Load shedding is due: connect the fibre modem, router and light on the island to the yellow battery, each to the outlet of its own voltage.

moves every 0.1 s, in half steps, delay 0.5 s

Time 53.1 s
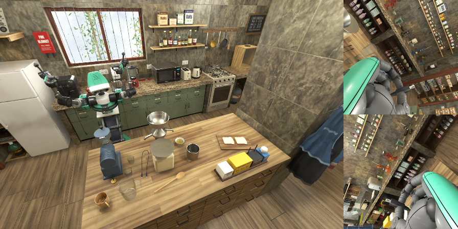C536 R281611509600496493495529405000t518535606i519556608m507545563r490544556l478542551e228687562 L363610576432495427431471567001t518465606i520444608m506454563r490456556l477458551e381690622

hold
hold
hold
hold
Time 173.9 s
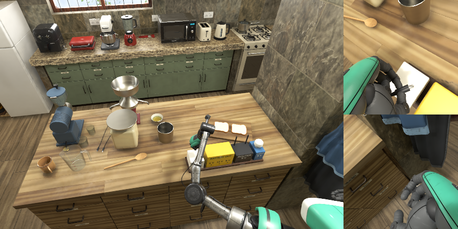C542 R708762372425562523560548564011t517529606i517565608m507544574r490540566l479539559e761715264 L548745438543590508589459481000t518464606i519444608m507455563r490458556l478458551e526730359

L564584454510472478500
L556594460512472478500
L546598466516472478500
L536594472516474478500
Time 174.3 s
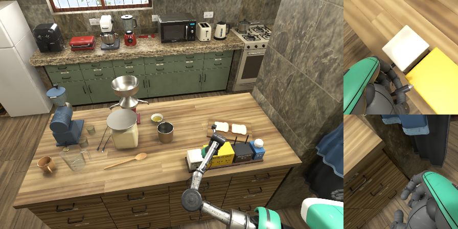C542 R708762372425562523560548564011t517529606i517565608m507544574r490540566l479539559e761715265 L563754428550584520586449496000t518464606i519444608m507455563r490458556l478458551e520720346

L524574478512480482500
L514550486508486488500
L506526492504492494500
Lt503482489i504517488r500499499
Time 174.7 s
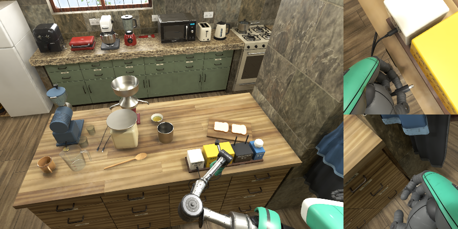C542 R708762372425562523560548564011t517529606i517565608m507544574r490540566l479539559e761715264 L575772421556573538577437507000t518464606i519444608m507455563r490458556l478458551e518714337

Lt502486492i503513491m500499499l500500499
Lt502491495i502509494
Lt502492496i502509495
hold
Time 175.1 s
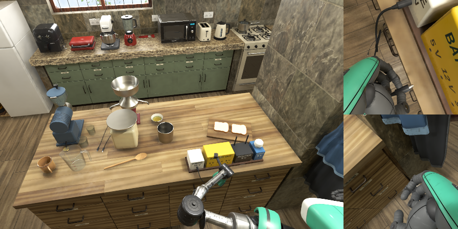C542 R708762372425562523560548564011t517529606i517565608m507544574r490540566l479539559e761715264 L578783419558565550570430511000t518464606i519444608m507455563r490458556l478458551e518712335

hold
hold
hold
hold
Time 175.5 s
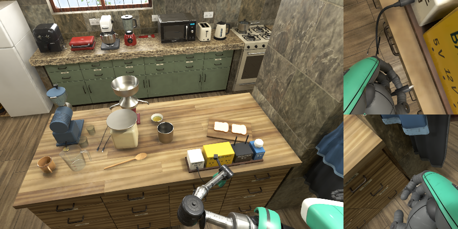C542 R708762372425562523560548564011t517529606i517565608m507544574r490540566l479539559e761715264 L578783419558565550570430511000t519465606i519444608m507454562r490457555l478458550e518712335

hold
hold
L500496514
L500494528
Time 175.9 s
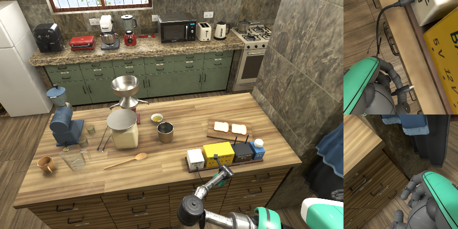C542 R708762372425562523560548564011t517529606i517565608m507544574r490540566l479539559e761715264 L578784419558565549570430511001t519465606i519444608m507454562r490457555l478458550e518712335

L498494544494504498500
L496492554490504498500
L494494548490504498500
L494498532494502498500t501489494i501511493m500501501l501500501
L496498520t501487493i502513492
